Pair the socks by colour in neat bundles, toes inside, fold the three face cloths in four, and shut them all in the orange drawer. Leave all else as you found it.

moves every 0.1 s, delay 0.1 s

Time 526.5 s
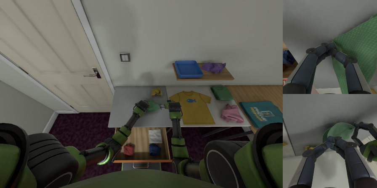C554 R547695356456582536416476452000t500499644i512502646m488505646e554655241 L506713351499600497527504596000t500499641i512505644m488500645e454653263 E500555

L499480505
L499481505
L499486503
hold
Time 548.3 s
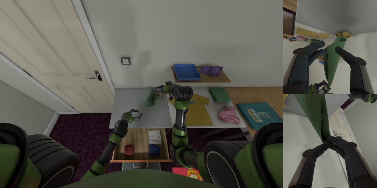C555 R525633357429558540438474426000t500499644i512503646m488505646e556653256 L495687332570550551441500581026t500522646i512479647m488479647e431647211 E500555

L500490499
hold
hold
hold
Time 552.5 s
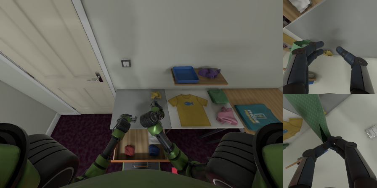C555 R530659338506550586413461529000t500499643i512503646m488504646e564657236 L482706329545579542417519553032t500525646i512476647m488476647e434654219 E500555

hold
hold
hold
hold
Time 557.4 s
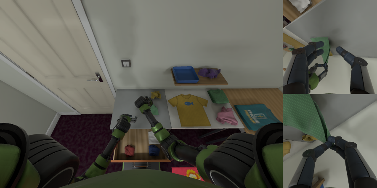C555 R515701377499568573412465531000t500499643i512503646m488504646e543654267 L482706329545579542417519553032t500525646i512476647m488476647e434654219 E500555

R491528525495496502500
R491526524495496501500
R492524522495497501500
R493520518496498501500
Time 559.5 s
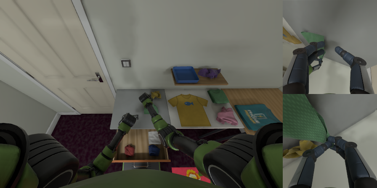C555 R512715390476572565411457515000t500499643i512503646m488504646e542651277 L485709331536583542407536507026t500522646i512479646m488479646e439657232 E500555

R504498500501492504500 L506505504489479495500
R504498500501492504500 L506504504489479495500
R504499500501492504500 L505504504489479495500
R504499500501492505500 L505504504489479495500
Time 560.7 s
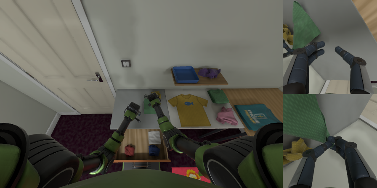C555 R514714390451567557417445494000t500499643i512503646m488504646e548652275 L490714336524590535438542434026t500522646i512479646m488479646e450658251 E500555

R503498500498494503500 L506504505494477494500
R503498500498494503500 L506503505494478494500
R503498500497494503500 L506503504494478493500
R503499500497493504500 L506503504494478493500
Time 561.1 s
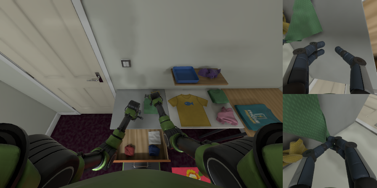C555 R515714390445566551420441490000t500499643i512503646m488505646e549652276 L492715338522591535460541418026t500522646i512479646m488479646e451657254 E500555

R502499500498493504500 L506504504494477493500
R503499500498493504500 L506504504493477494500
R503499500498494503500 L506503505493477494500
R503498500498494503500 L506503505494478494500
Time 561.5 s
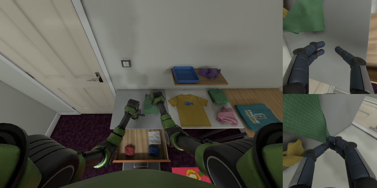C555 R516714390439565545423438485000t500499643i512503646m488505646e551651278 L494717339519592533486536408026t500522646i512479646m488479646e452657258 E500555

R503499500498494503500 L506503505494478493500
R502499500497493504500 L506503504494478493500
R502499500497493504500 L506503505494477493500
R503498501498493504500 L506503505494477494500
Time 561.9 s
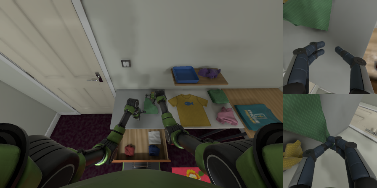C555 R517714391434564540426435482000t500499643i512503646m488505646e551650280 L496718341518593532508531405026t500522646i512479646m488479646e452656259 E500555

R503499500498494503500 L506503505494477494500
R502498500498494503500 L507504504494477495500
R502499500498495502500 L507504505494477495500
L508504505494477497500
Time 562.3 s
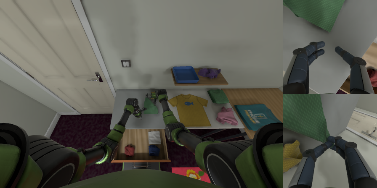C555 R517713391429562533431431478000t500499643i512503646m488505646e553649284 L498720343515594530538522410026t500522646i512479646m488479646e453656262 E500555

R501499499499497501500 L508504506494477498500
R500499499499497501500 L508504506494477499500
L509504506493477499500
R500499500499497500500 L509504506493477499500
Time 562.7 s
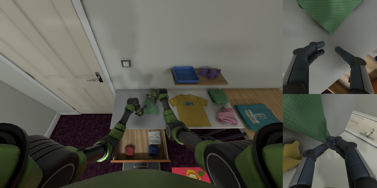C555 R517713391427562530432430477000t500499643i512503646m488505646e553648286 L501721345509596526560515422026t500522646i512479646m488479646e454655264 E500555

R501499500 L509504506493477498500
R501499500499497500500 L508504506494477498500
L508505506494477499500
R501499499499498500500 L508505506494477499500
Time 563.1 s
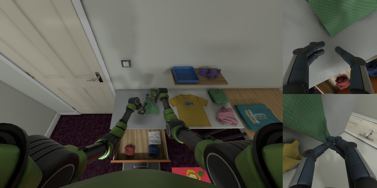C555 R518713391426562527433430476000t500499643i512503646m488505646e553647287 L503723347505598520579509439026t500522646i512479646m488479646e455654267 E500555

R501499499499498500500 L509504506494476499500
R501499499499497501500 L509504506494476499500
R500499499499497501500 L508505506494477499500
R500499499 L508505506494477499500
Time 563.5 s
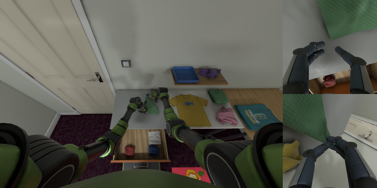C555 R518713391425562524434429475000t500499643i512502646m488505646e553646289 L506725349501599514592505462026t500522646i512479646m488479646e457653270 E500555

R500499499499498500500 L508504507494477498500
R500499499499497500500 L508504506494477498500
R500499499499497500500 L508504506494477499500
R500499499 L508504506494477499500
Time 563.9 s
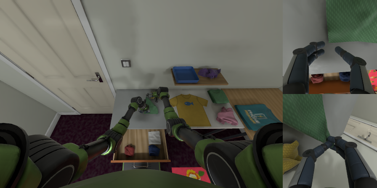C555 R518713391424562522435429474000t500499643i512502646m488505646e554645290 L509727352500600507599501486026t500522646i512479646m488479646e458652272 E500555

R500499499499498500500 L507503506494479499500
R501499500 L506503504495483499500
L504502503497488499500
R500499499500499500500 L503501502498493500500
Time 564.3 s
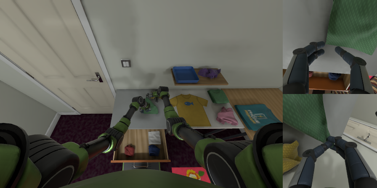C555 R518713391424562520435429474000t500499643i512502646m488505646e554645291 L511728353500600500600500507026t500522646i512479646m488479646e460651275 E500555

L501500501
hold
hold
R500499499
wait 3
L499499498
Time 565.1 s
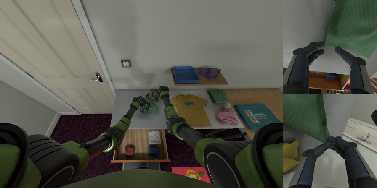C555 R518713391424562519435429473000t500499643i512502646m488505646e554645291 L511728354500600499600501510026t500522646i512479646m488479646e460651275 E500555

hold
hold
hold
L501501500
L502503502500502500500
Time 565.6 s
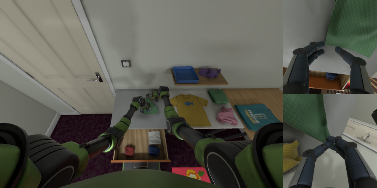C555 R518713391424562519435429473000t500499643i512502646m488505646e554645291 L511728354500600499600501510026t500522646i512479646m488479646e460651275 E500555

L504504504500504501500
L505506505501506501500
L506508505501507502500
L506509505501507502500
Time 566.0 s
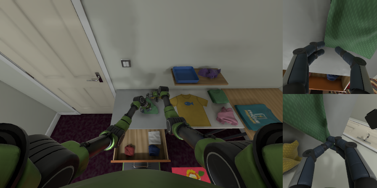C555 R518713391424562519435429473000t500499643i512502646m488505646e554645291 L513730355499600500600501505026t500522646i512479646m488479646e461650278 E500555

L505510504
L503510502
L501509500
L500507500
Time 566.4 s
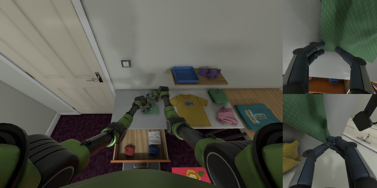C555 R518713391424562519435429473000t500499643i512502646m488505646e554645291 L514734356497600500600503500026t500522646i512479646m488479646e464647282 E500555

L500505499
hold
hold
hold
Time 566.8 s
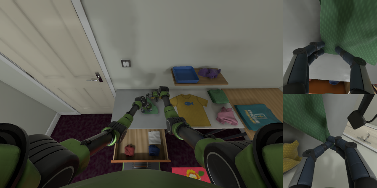C555 R518713391424562519435429473000t500499643i512502646m488505646e554645291 L514735357497600500600503500026t500522646i512479646m488479646e464647283 E500555

hold
L499500499
L499501499
L499502499
L499503499
L499504499
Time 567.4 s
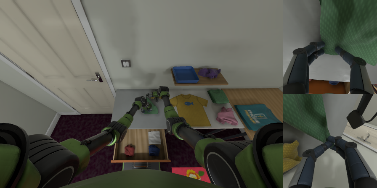C555 R518713391424562519435429473000t500499643i512502646m488505646e554645291 L514736357497600500600503500026t500522645i512479646m488479646e464647283 E500555

hold
L499503499t500501500
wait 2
Lt500502501
hold
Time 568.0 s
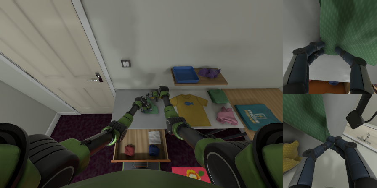C555 R518713391424562519435429473000t500499643i512502646m488505646e554645292 L514736357497600501600503500025t500521645i512479646m488479646e465647284 E500555

hold
Lt500497501i500504501m500504501
L499502499i500504500m500504500
Lt500496500i500505500m500505500
Lt500495500i500505500m500506500
Lt500495500i500505500
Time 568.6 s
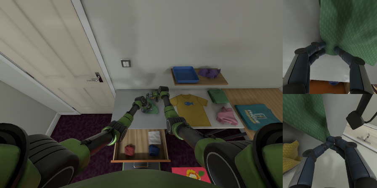C555 R518713391424562519435429473000t500499643i512502646m488505646e554645292 L515736357497600501600503500017t500518645i512483647m488483647e465647284 E500555

Li500505500m500505500
Lt500496500i500505500m500506500
Lt500496500i500505500
L499502498t500496500i500505500m500506500
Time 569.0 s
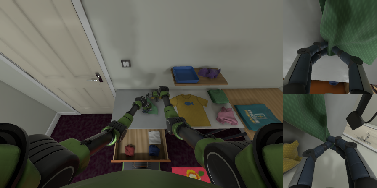C555 R518713391424562519435429473000t500499643i512502646m488505646e554645292 L514736357497600501600503500009t500514645i512487647m488488647e465647284 E500555

Lt500496500i500505500m500506500
Lt500496500i500505500m500506500
Lt500495500i500506500m500506500
Lt500500499i500506499m500507499
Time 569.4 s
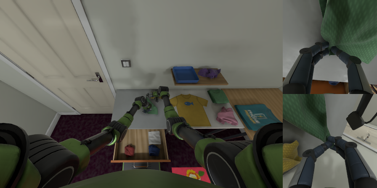C555 R518713391424562519435429473000t500499643i512502646m488505646e554645292 L514735357497600501600503500003t500512646i512490648m488492648e465647284 E500555

L499502497t500500499i500502499m500505499
Lt500486494i500511495m500511495
Lt500475488i500519491m500518490
Lt500467480i500525486m500524485
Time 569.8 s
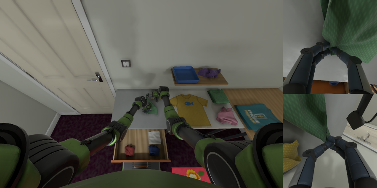C555 R518713391424562519435429473000t500499643i512502646m488505646e554645292 L514736357497600501600503500000t500510645i512493646m488495647e465647284 E500555

L499502498t500470481
hold
Li500523487
hold
hold
L499503498
hold
hold
L499502498
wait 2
R501496499500501500500 L497496498500502499500
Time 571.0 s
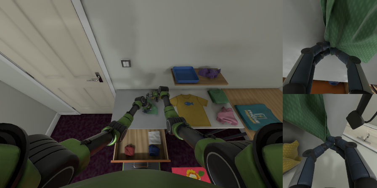C555 R518713391424562519435429473000t500499643i512502646m488505646e554645292 L514736357497600501600503500000t500509644i512494646m488495647e465647284 E500555

R502492498501502499500 L494490498501504499500
R504488497502505498500 L491481498503508498500
R504484497503507497500 L489474498506511497500t500472483
R505482496503508497500 L487469499507514496500
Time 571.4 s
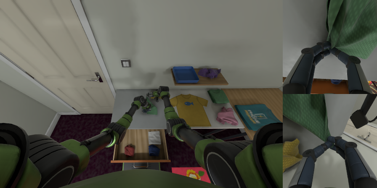C555 R519711391425562523434430475000t500499643i512502646m488505646e554646289 L513732356499600502600502495000t500507643i512495646m488495647e463648281 E500555

R505480496503509497500 L484468501508515496500
R504481496502510498500 L483468504509516498500
R503481497501512498500 L481470506510516500500
R502482497501512499500 L480471508512516502500
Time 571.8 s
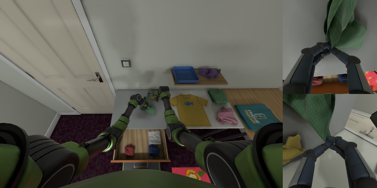C555 R521705390431564533428433481000t500499643i512503646m488504646e553650282 L507721358504599513597500476000t500507643i512495646m488495647e458652275 E500555

R501481497501513500500 L479472509513516503500
R501481496501512500500 L478473510513516503500
R500481497500512500500 L478474510513516503500
R500482497500512500500 L479474511513516503500
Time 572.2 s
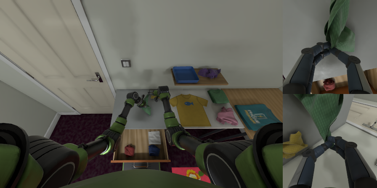C555 R522699389437564543426433491000t500499643i512503646m488504646e553651278 L500712362505596527591507459000t500507643i512495646m488495647e455653272 E500555

R500482497500513500500 L478475511513516503500
R501482497500513500500 L478474511513516503500
R500481497500513500500 L478474511513516503500
R500482497500512500500 L479474511513516503500
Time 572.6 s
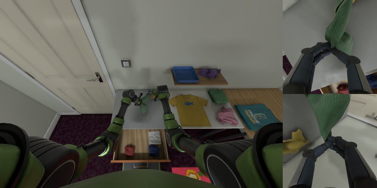C555 R522693389443564552425433502000t500499643i512503646m488504646e552652275 L493704366508592540582517445000t500507643i512495646m488495647e453654270 E500555

R500482497501512500500 L478475511513516503500
R500482498501513500500 L480475512512515505500
R499481498501514500500 L481476513512515506500
R499481498500514501500 L483476515512514509500
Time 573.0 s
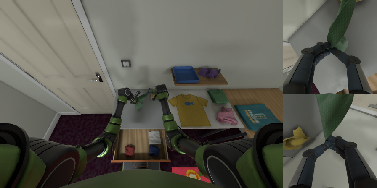C555 R523688389450564559426433510000t500499643i512503646m488504646e552653274 L488697370511586549572527436000t500507643i512495646m488495647e451654269 E500555

R499482498500515502500 L484477516512513511500
R498482498500515502500 L485477517512512512500
R498482498500515502500 L486477517512512513500
R498482498500515502500 L486477517512512513500
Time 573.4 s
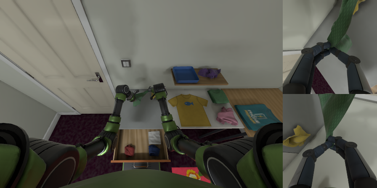C555 R522682389461563567431432524000t500499643i512503646m488504646e550653273 L482688376509580560556546431000t500507643i512495646m488495647e451653272 E500555

R497482498500515502500 L486477517512512513500
R498482499500516502500 L486478517511511513500
R498481499501516502500 L486478516511511513500
R498482499501515502500 L487479516511511513500
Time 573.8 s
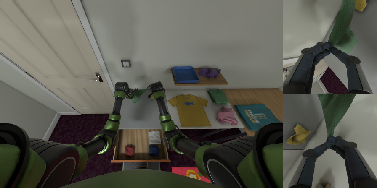C555 R522676389472562573437430535000t500499643i512503646m488504646e548652274 L477681382507572569539561431000t500507643i512495646m488495647e452653274 E500555

R499484499501514502500 L487481514511511512500
R499487498500511501500 L489484512509509509500
R500490498500508501500 L491487509506506507500
R501493499500505500500 L493491506504503504500
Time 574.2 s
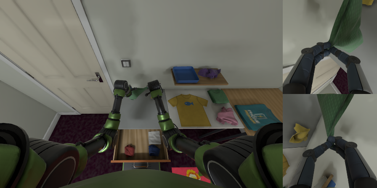C555 R521671389480562576444429543000t500499643i512503646m488504646e546652275 L474676387507566575524572435000t500507643i512495646m488495647e452652275 E500555

hold
hold
hold
hold
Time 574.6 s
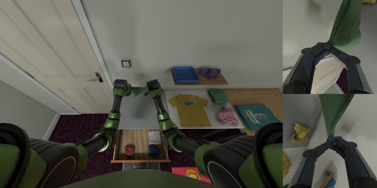C555 R521671389482562577445429544000t500499643i512503646m488504646e546652276 L474674388508564576522573436000t500507643i512495646m488495647e452652276 E500555

hold
hold
hold
hold
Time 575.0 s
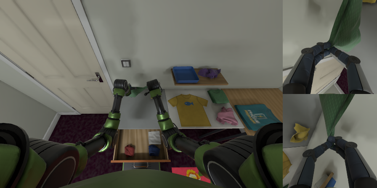C555 R521671389482562577445429544000t500499643i512503646m488504646e546652276 L474674388507564576522574436000t500507643i512495646m488495647e452652276 E500555

hold
hold
hold
hold
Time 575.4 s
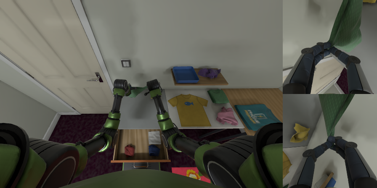C555 R521670389482562577445429544000t500499643i512503646m488504646e546652276 L474674388507564576522574436000t500507643i512495646m488495647e452652276 E500555

hold
hold
hold
hold
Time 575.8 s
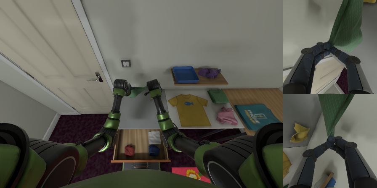C555 R521670389482562577445429544000t500499643i512503646m488504646e546652276 L474674388507564576522574436000t500507643i512495646m488495647e452652276 E500555

hold
hold
hold
hold
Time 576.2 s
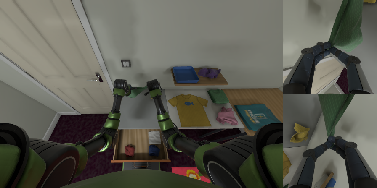C555 R521670389482562577445429544000t500499643i512503646m488504646e546652276 L474674388507564576522574436000t500507643i512495646m488495647e452652276 E500555

hold
hold
hold
hold
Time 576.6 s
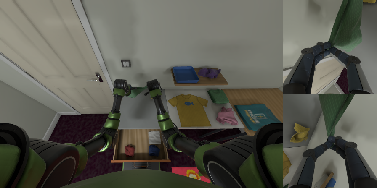C555 R521670389482562577445429544000t500499643i512503646m488504646e546652276 L474674388507564576522574436000t500507643i512495646m488495647e452652276 E500555

hold
R499497499 L501498498
R495494499 L505494498
R492486499 L509486499
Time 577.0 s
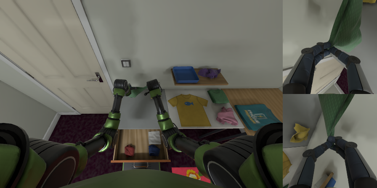C555 R520670389482562577445429544000t500499643i512503646m488504646e546651276 L474674388507564576522574436000t500507643i512495646m488495647e452652276 E500555

R491479496 L511480496
R493482482 L509482482
R496492473 L506492473
R498515498 L502514498
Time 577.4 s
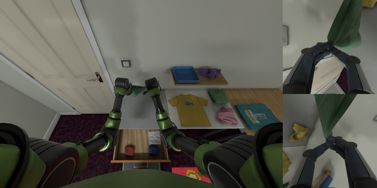C555 R518665386482562577445429544000t500499643i512503646m488504646e545651276 L477669386507565576522573436000t500507643i512495646m488495647e453652276 E500555

R499529527 L501530527
R500515515 L500515515
R500493485 L500493485
R502490481 L498489481
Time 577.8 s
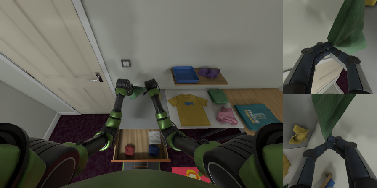C555 R517670389482562576445429544000t500499643i512503646m488504646e545651277 L477674389507565576522573435000t500507643i512495646m488495647e453652277 E500555

R504500497 L496499497
R506507509 L495507509
R506508512 L494508512
hold
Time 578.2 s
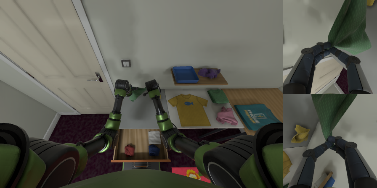C555 R519670388482562577445429544000t500499643i512503646m488504646e545652276 L476674388507564576522574436000t500507643i512495646m488495647e452652276 E500555

hold
hold
hold
R501498497
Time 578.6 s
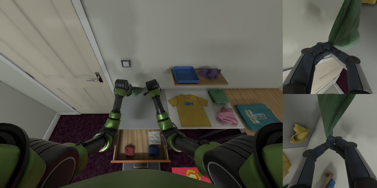C555 R519671388482562577445429544000t500499643i512503646m488504646e546651275 L475675388507565576522573436000t500507643i512495646m488495647e452652275 E500555

hold
hold
hold
hold
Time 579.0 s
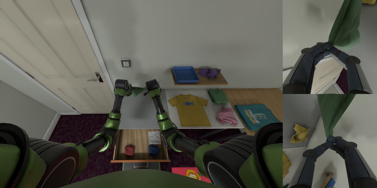C555 R519671389482562577445429544000t500499643i512503646m488504646e546652276 L475675388507565576522573436000t500507643i512495646m488495647e452652276 E500555

hold
hold
hold
hold
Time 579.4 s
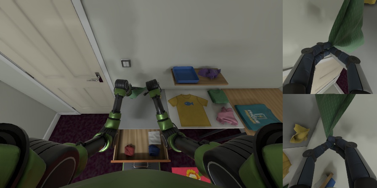C555 R519671389482562577445429544000t500499643i512503646m488504646e546652276 L475675388507565576522573436000t500507643i512495646m488495647e452652276 E500555

hold
hold
hold
hold
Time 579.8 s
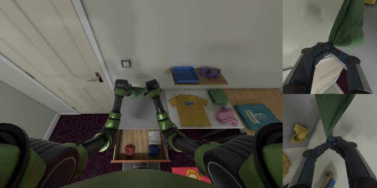C555 R519671389482562577445429544000t500499643i512503646m488504646e546651276 L475675388507565576522573436000t500507643i512495646m488495647e452652276 E500555

hold
hold
hold
hold
